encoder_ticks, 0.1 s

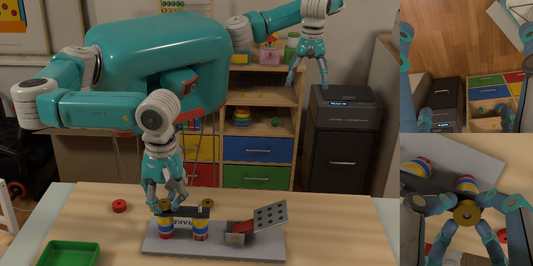R joints 91 55 -69 77 95 -96 -168, 564 -265 109, 0 0 -100, -87 -49 0, 32, tips 0 -22 123, 22 0 123, 0 23 123, -22 0 123. L joints 93 91 -61 126 -65 97 -31, 353 322 182, 0 0 -100, 0 -100 0, 126, tips 0 73 123, 73 0 123, 0 -73 123, -73 0 123. Torso joints 298. Camera 1215 -562 684, -75 44 -50, 52 86 -2
3086,2676,1264,2929,3134,954,141,32,0,-22,123,22,0,123,0,23,123,-22,0,123,3109,3088,1354,3479,1314,3157,1690,126,0,73,123,73,0,123,0,-73,123,-73,0,123,298

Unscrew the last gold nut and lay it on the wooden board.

3086,2676,1264,2929,3134,954,143,40,0,-26,123,27,0,123,0,27,123,-27,0,123,3109,3088,1354,3479,1314,3157,1690,126,0,73,123,73,0,123,0,-73,123,-73,0,123,298
